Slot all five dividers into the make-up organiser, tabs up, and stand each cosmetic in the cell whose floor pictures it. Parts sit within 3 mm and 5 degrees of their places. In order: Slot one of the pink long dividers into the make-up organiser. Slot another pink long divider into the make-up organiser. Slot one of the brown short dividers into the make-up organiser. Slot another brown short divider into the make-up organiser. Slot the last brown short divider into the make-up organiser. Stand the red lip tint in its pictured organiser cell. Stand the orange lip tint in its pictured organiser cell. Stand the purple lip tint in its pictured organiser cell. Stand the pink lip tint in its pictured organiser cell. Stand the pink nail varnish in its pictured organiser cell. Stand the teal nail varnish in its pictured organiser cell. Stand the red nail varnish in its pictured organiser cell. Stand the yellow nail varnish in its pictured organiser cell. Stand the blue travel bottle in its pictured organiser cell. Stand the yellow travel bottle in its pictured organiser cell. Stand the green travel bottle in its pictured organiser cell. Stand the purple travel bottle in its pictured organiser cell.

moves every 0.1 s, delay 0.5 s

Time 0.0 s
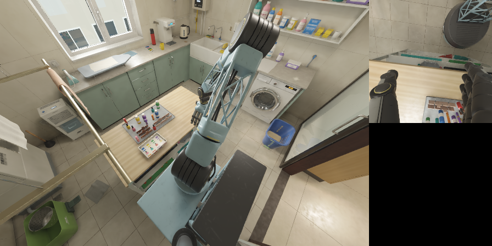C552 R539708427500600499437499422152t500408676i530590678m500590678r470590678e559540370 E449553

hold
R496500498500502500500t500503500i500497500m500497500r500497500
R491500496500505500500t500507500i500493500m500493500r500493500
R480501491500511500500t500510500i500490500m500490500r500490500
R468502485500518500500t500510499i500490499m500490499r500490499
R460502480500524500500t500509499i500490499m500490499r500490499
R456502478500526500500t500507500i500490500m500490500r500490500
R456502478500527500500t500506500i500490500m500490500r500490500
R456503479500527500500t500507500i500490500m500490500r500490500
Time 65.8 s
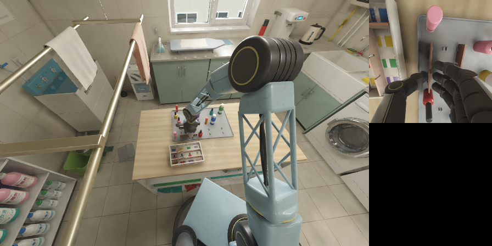C553 R514705380499600507490493599009t500483676i530516678m500515678r470515678e549539323 E531553

Rt500509496i500499498m500493497r500498498
Rt500511495i500498498m500492497r500497498
Ri500498499
hold
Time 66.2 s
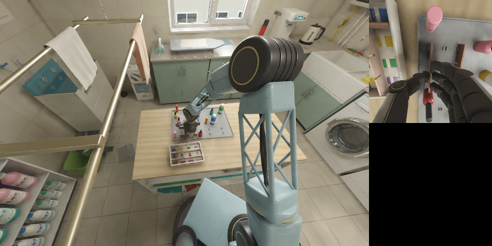C553 R514705380499600507490493599001t500487677i530509678m500512679r470508678e549539323 E531553

Rm500491497
hold
hold
R500494500
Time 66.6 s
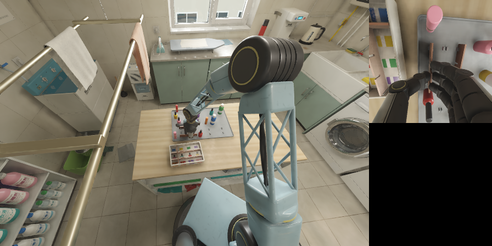C553 R514705380499600507490493599000t500489676i530507676m500512679r470507677e549539323 E531553

R500488500
R500480498500502500500
R500476495499506500500
R499474490498513500500t500508497m500490496r500501500
R499476485496520500500
R498481480495527501500
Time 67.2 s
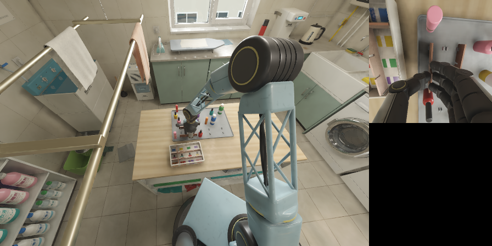C553 R514705380499600507490493599000t500489675i530506676m500512679r470506677e549539322 E531553

R498485477494533502500r500499500
R499489474494536502500e498489486
R499491473494536503500
R499493473494536504500
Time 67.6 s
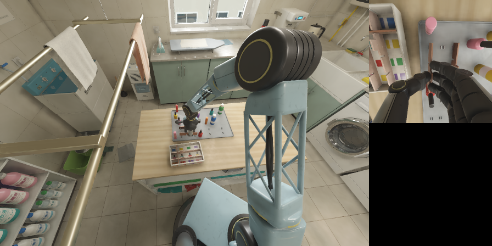C553 R514697379500600506496494600000t500490675i530506676m500512679r470505676e550533317 E531553

R499495472494536504500
R499496472495536505500
R499498471496536505500
R499498471497534506500
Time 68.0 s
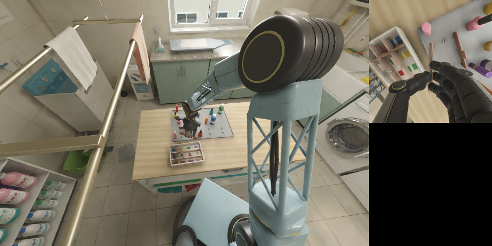C553 R513690370499600500535500594000t500490675i530506676m500512679r470506676e549527309 E531553

R498500471498530505500
R499503471498522504500
R498507473499514503500
R498513478499507502500m500489495r500499499
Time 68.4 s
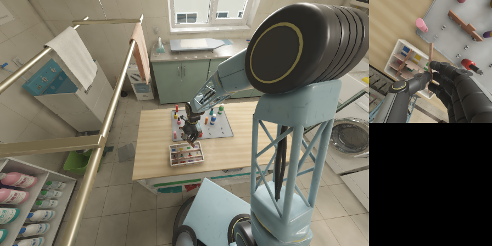C553 R512687358492599494580510559000t500490675i530506676m500512679r470505676e549523304 E531553

R499517485
R499517492
R500512497
R500506499
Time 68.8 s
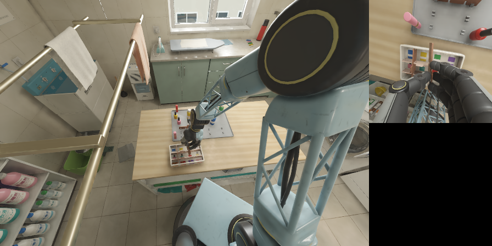C553 R511687348484599496596517524000t500490675i530506676m500512679r470505676e551519297 E531553

hold
hold
hold
hold
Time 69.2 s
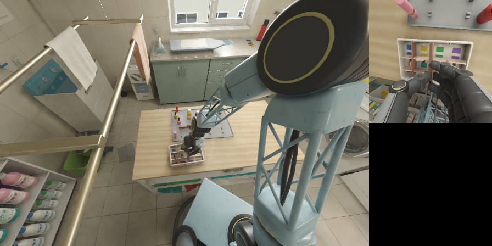C553 R511693340481598496597519514000t500490675i530506676m500512679r470505676e551520300 E531553

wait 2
R499501500
R498502501501499500500
R496503501501498500500
R497504501
R499505500500499500500
R501505500
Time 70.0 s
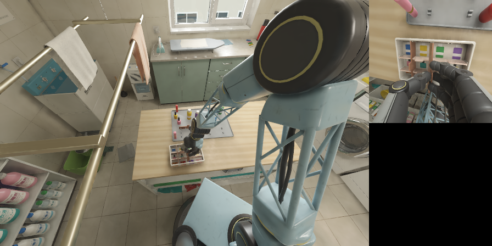C553 R511695339481598496597519515000t500490675i530506676m500512679r470505676e551522302 E531553

R502504500
R503503500
R503502500
R501502500500500498500
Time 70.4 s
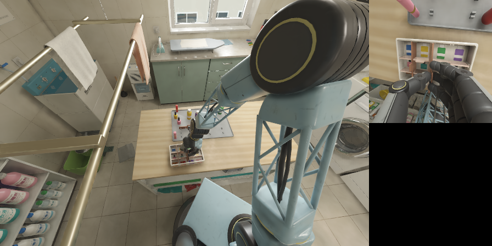C553 R510696340481598497597519517000t500490675i530506676m500512679r470505676e550522303 E531553

R499501500501500495500t500507497m500488495r500499500
R497500499501500492500
R495499499502500491500e464498486
R495500499502500490500e464500486
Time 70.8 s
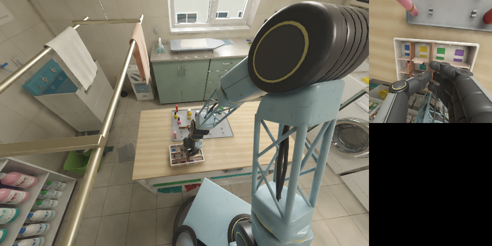C553 R510698340481598497597519517000t500490675i530506676m500512679r470505676e550524305 E531553

R494500500502500489500e462502486
R494501499501500489500
R493501499502500488500
R494503499502500488500
